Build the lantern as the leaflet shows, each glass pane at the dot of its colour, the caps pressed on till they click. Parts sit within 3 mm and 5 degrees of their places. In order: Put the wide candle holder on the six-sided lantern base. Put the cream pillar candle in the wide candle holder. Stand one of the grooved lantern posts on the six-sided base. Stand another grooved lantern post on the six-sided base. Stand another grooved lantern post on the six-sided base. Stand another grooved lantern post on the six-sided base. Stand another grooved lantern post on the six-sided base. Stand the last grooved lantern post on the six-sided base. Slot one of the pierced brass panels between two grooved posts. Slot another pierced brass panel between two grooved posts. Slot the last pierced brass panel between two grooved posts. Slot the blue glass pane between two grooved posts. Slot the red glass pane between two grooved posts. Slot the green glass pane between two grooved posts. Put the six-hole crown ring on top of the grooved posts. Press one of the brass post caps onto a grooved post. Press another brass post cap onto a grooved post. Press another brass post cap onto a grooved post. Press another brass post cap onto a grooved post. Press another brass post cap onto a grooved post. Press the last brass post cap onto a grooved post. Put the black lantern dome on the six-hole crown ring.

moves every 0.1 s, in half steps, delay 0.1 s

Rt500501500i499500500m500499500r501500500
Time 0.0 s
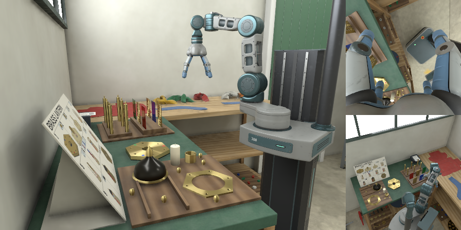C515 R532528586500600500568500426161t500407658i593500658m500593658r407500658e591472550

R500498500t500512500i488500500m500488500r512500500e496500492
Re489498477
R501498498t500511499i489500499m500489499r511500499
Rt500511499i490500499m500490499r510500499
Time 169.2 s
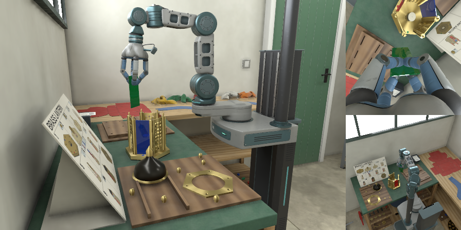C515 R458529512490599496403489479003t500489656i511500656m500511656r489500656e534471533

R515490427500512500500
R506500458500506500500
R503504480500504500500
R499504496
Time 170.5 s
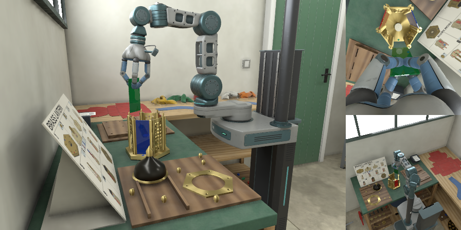C515 R461532498488599495402487488003t500489656i511500656m500511656r489500656e536471526

hold
hold
hold
R500502500
R498504499
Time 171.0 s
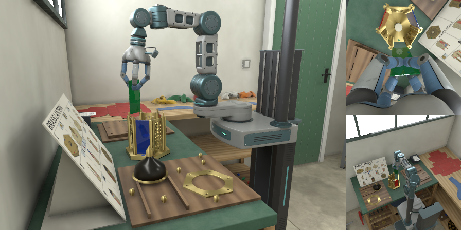C515 R461533499488599495402487488003t500489656i511500656m500511656r489500656e536471527

R498508499
R500510500
R502510501
R500506500
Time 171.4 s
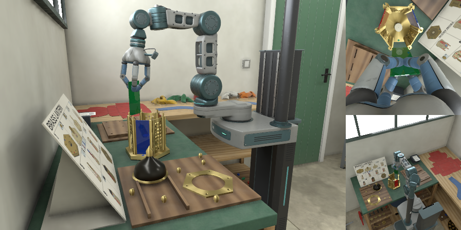C515 R461535498488599495402487488003t500489656i511500656m500511656r489500656e536471526

R500502500
hold
hold
R500512500
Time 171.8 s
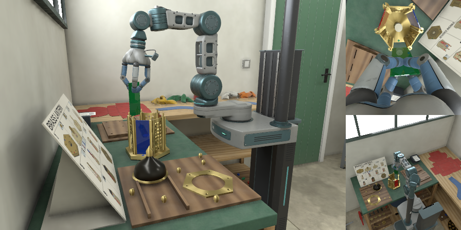C515 R461536498488599495402487488003t500489656i511500656m500511656r489500656e536471526

R500526500
R500546500
R500560500
R500568500
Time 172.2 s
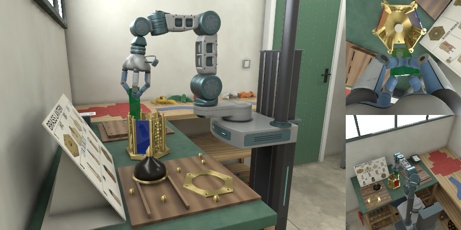C515 R461543498488599495402487488003t500489656i511500656m500511656r489500656e536471526

R500568500t500522485m501464471
R502568501
R502566501
R500558500
